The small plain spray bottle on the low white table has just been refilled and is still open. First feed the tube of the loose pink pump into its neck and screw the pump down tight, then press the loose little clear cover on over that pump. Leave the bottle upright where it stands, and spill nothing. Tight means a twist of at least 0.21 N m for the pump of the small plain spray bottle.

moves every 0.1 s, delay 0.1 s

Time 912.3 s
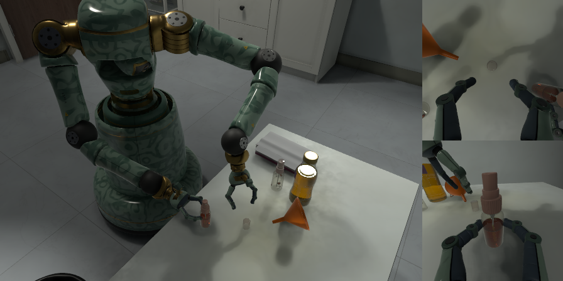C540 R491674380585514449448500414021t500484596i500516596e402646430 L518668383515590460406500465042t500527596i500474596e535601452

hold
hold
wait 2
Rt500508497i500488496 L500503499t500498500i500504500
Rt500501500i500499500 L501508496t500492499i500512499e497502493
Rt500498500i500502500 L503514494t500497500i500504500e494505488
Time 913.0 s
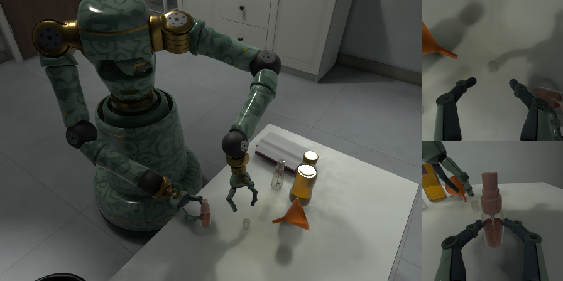C540 R491674380585514449448500414023t500483596i500517596e402646430 L519670382515590460407500464036t500524596i500478596e534602451

Rt500496500i500504500 L504518492t500490498i500513497
R500499500t500496500 L503517492t500501501i500497501
R501498500 L502514494t500502500
R502497500t500498500i500502500 L501509496t500504501
R502497500 L500506498
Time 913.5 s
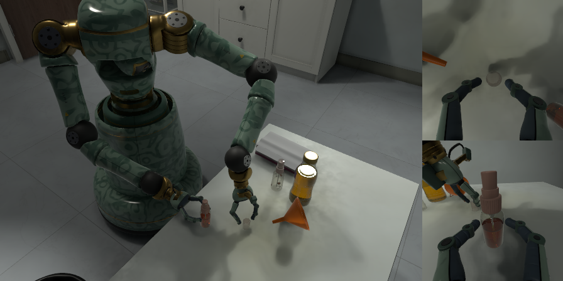C540 R492675380585514449448500414032t500478596i500521596e403645429 L521679378515590460407500464032t500522596i500479597e531606446

R502497500t500499500i500502500 L500502499
Li500499500
R500497501
hold
hold
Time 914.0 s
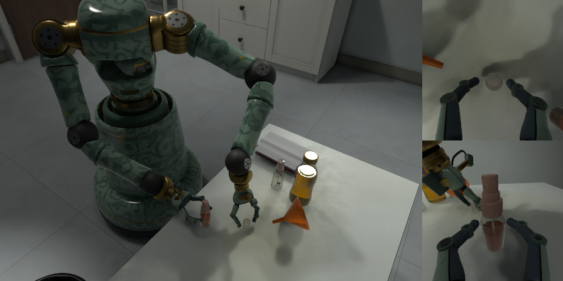C540 R492674380585514449448500414034t500478596i500523596e404645429 L521680377515590460407500464034t500523597i500478597e531607446

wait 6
Rt500504500i500496500 Lt500495500i500505500
hold
Rt500504500i500496500 Lt500494500i500505500
Rt500504500i500496500 Lt500494500i500506500
Rt500501500i500498500 Lt500494500i500506500
Rt500505499i500491498 Lt500494500i500506500
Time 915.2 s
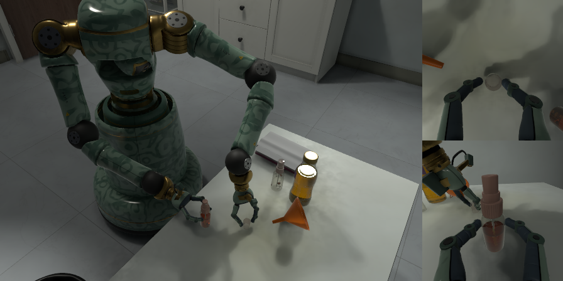C540 R492674380585514449448500414027t500482596i500520597e404645429 L521680377515590460407500464020t500515597i500484597e531607446

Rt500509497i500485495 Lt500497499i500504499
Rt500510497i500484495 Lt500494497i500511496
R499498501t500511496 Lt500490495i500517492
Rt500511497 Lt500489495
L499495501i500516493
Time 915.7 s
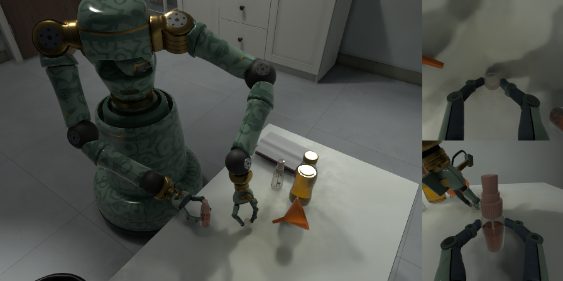C540 R492674380585514449448500414025t500483596i500518596e404645429 L521680377515590460407500464015t500513596i500487596e531607446

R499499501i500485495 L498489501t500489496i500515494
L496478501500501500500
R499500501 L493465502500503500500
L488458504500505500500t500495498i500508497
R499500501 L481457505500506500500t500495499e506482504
